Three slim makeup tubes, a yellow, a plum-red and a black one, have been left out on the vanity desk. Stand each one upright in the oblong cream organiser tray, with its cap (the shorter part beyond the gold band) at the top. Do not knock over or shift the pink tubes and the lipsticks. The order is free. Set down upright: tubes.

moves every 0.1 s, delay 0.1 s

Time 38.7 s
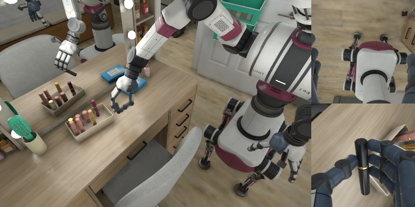C547 R458666391459575448412452500012t500484645i523514647m500514647r477514647e534562413 L602665326500600500425500566126t500576645i523426647m500426647r477426647e668576294

R488494506485513503500
R488495506486513503500
R489496505486513504500
R490498505485513504500
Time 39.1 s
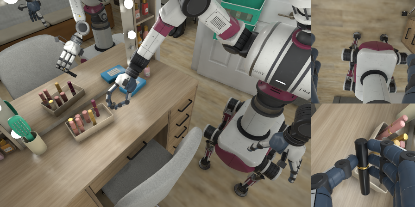C547 R452663393446562443417451527012t500484645i523514647m500514647r477514647e530562420 L602665326500600500425500566126t500576645i523426647m500426647r477426647e668576294

R490500505485513503500
R490500505486513503500
R491501504486513504500
R491502504486513504500
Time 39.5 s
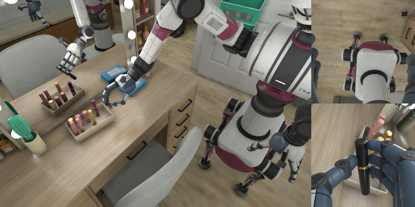C547 R448662395432546443427456552012t500484645i523514647m500514647r477514647e526565423 L602665326500600500425500566126t500576645i523426647m500426647r477426647e668576294

R491501504485513503500
R492501503485513503500
R492501503486513504500
R493502502486513504500
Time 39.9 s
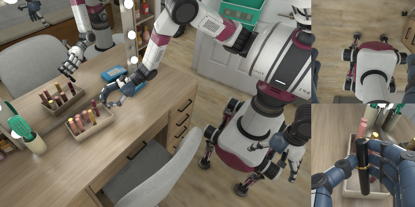C547 R444662397420531449441466573012t500484645i523514647m500514647r477514647e522570424 L602665326500600500425500566126t500576645i523426647m500426647r477426647e668576294

R494501502485513503500e492514499
R495501502485513503500
R496501501486512504500
R497506500486512503500
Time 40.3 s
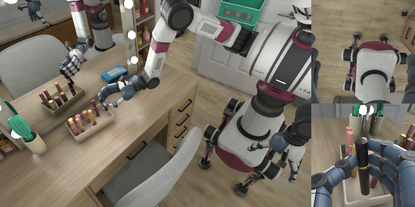C547 R441663398411519459455479587012t500484645i523514647m500514647r477514647e518576424 L602665326500600500425500566126t500576645i523426647m500426647r477426647e668575294

R498510499486513503500
R499514499488511503500
R500518500491508502500
R500520500495504501500
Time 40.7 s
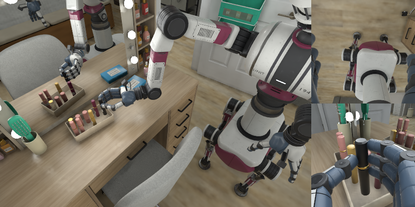C547 R440667398404507474474496596012t500484645i523514647m500514647r477514647e514585423 L602665326500600500425500566126t500576645i523426647m500426647r477426647e668576294

R500519500
R500514500
R500509500
hold
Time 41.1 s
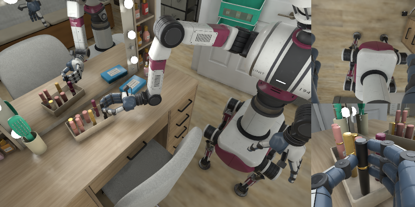C547 R440674398403505476476499597012t500484645i523514647m500514647r477514647e512593422 L602665326500600500425500566126t500576645i523426647m500426647r477426647e668576294

hold
hold
R500501500500500499500
R500502500501500498500
R501503500501500498500
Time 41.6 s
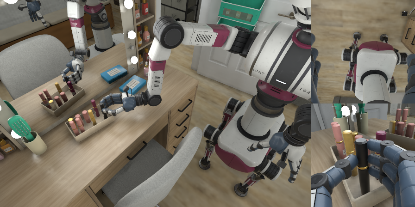C547 R440675398403506476476499597012t500484645i523514647m500514647r477514647e512594422 L602665326500600500425500566126t500576645i523426647m500426647r477426647e668576294

hold
R500502500
R499502500
R500503500
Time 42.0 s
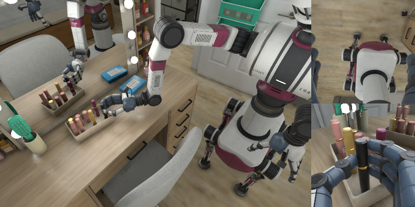C547 R440676398403508476476499597012t500484645i523514647m500514647r477514647e512594422 L602665326500600500425500566126t500576645i523426647m500426647r477426647e668576294

hold
R500500500
hold
hold
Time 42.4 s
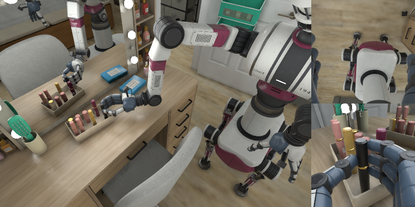C547 R440676398403508476476499597012t500484645i523514647m500514647r477514647e512594422 L602665326500600500425500566126t500576645i523426647m500426647r477426647e668576294

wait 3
Rt500506498i500497499m500497499r500497499
R501500500t500501500i500499500m500499500r500499500
Rt500499500i500501500m500501500r500501500
R502500500t500497500i500503500m500503500r500503500
R504500501t500496500i500504500m500504500r500504500
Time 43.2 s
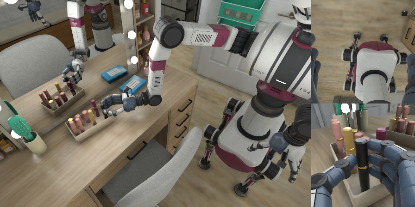C547 R440676398403508476476499597014t500483645i523515647m500514647r477515647e512594422 L602665326500600500425500566126t500576645i523426647m500426647r477426647e668576294

R507499502t500493500i500507500m500508500r500508500
R512496503500500499500t500493500i500508500m500508500r500508500
R516491504501500497500
R516480504501500495500
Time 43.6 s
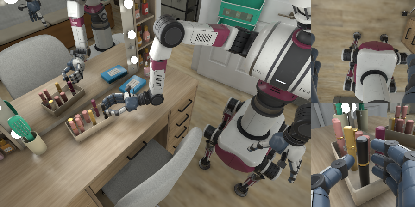C547 R444675399403509476476499597026t500477645i523521647m500521647r477521647e512592423 L602665326500600500425500566126t500576645i523426647m500426647r477426647e668576294

R514470504502500493500
R511462503502500492500
R509459502502500491500
R508459502502500490500e531449515
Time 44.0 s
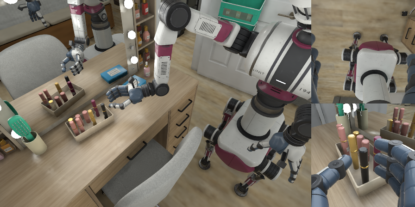C547 R450664401405518476475499597032t500474645i523525647m500524647r477524647e518576428 L602665326500600500425500566126t500576645i523426647m500426647r477426647e668576294

R508462502503500491500
R506472502502500494500
R503483501501500496500
R500492501
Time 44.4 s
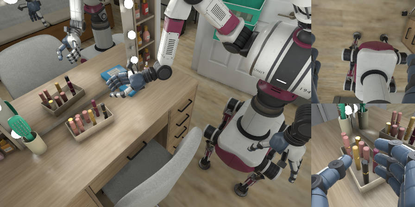C547 R453649401408530476475499597032t500474645i523525647m500524647r477524647e530557433 L603665326500600500425500566126t500576645i523426647m500426647r477426647e668575294

R500497500500501499500
hold
R500500499500500500500
hold
